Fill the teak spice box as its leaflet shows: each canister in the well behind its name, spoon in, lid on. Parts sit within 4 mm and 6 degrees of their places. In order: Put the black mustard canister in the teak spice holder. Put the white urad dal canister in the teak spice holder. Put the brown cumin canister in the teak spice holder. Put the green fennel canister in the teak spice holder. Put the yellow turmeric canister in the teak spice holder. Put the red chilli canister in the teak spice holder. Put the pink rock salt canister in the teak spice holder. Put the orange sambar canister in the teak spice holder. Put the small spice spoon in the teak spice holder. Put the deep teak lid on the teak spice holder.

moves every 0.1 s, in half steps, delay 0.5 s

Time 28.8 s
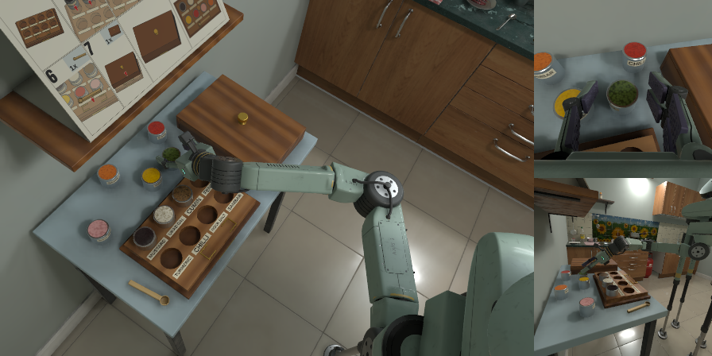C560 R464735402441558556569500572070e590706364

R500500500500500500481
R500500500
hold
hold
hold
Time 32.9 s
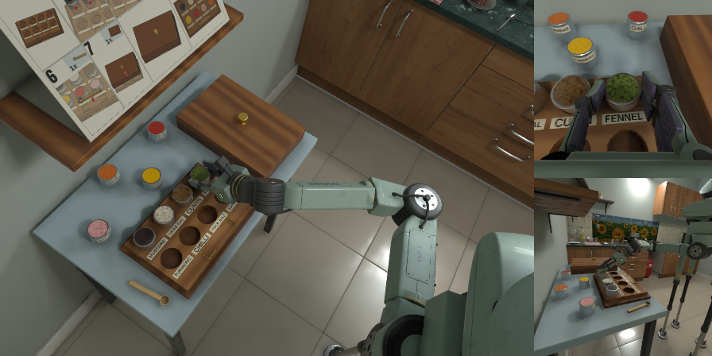C560 R485737386435558549560500580051e615708359

R492450497e489462505
R480454497500500500504
R448470497
R420490494498498499508
R404502492
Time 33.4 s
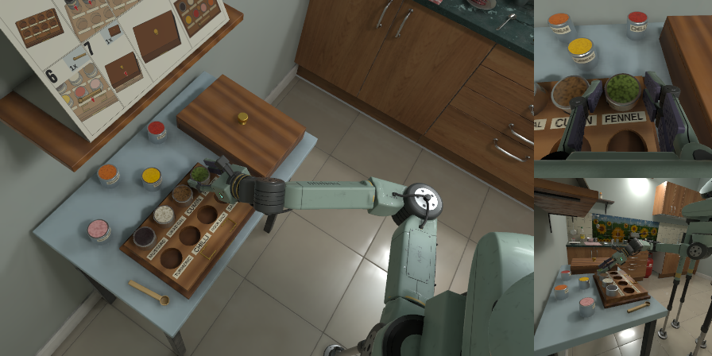C560 R485735387435558549560500580059e615708359

R405506491498498499503
R418510490e421496507
R436514493500498500500
R464518499
R483518500
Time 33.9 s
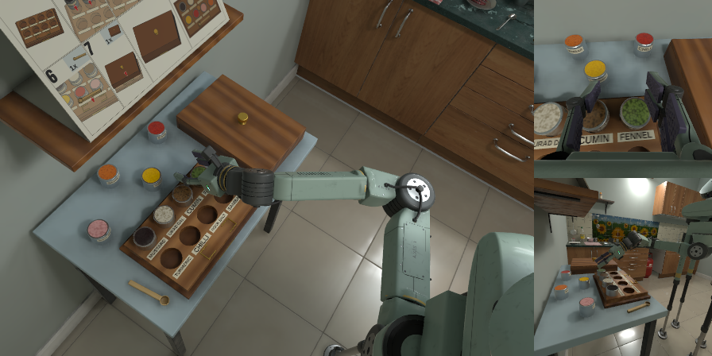C560 R474726385435559548559500580066e604701362

R494510501
R498504499
hold
hold
R496512502
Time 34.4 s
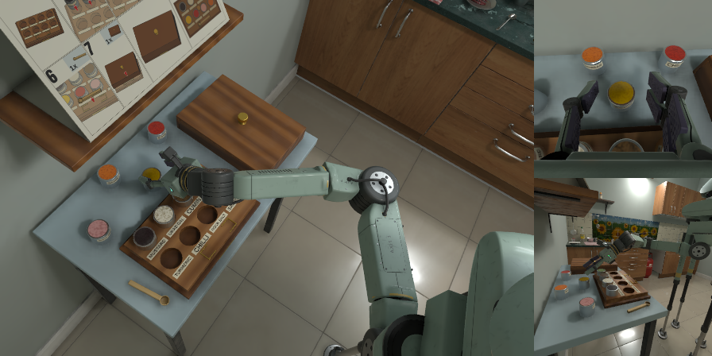C560 R455729384435560546558500581069e585701364

R492522504
R491532506
R494534505501500498492
R498530503
R499522502
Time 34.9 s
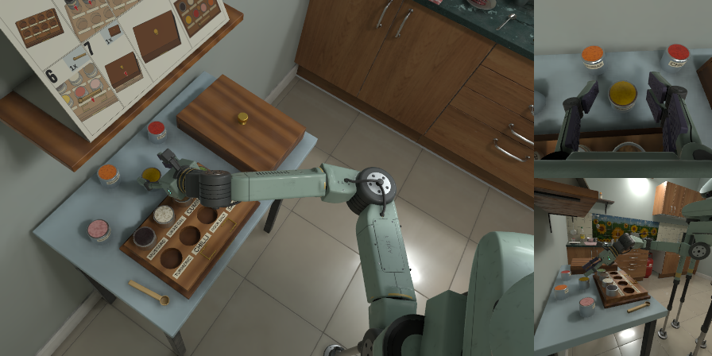C560 R454731384435560546558500581069e584702364

R500510500
hold
hold
R500500500500500500481
hold
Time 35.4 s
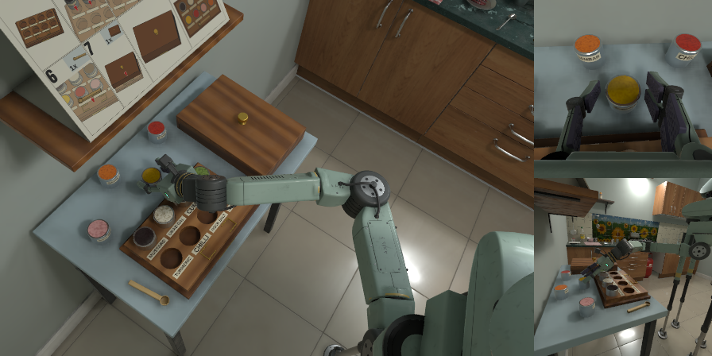C560 R453739385435560547558500581061e583706364

hold
hold
hold
hold
R502496501
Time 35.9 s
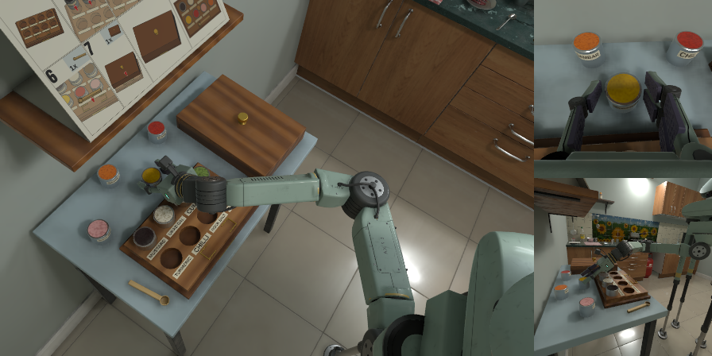C560 R453740385435560547558500581058e583707364

R502482501
R500462500
R501438496
R503420490
R513428465500498500500e513452499
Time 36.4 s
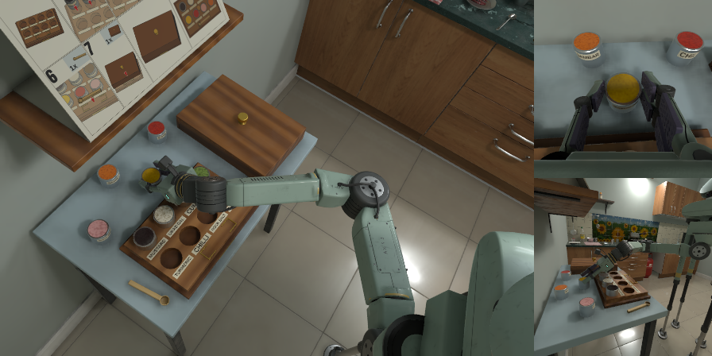C560 R453740385435560547558500581051e583707364

R523446438500496500500
R530472418500494500500
R532488405500494500500
R535500401500496500500
R533502403500496500500
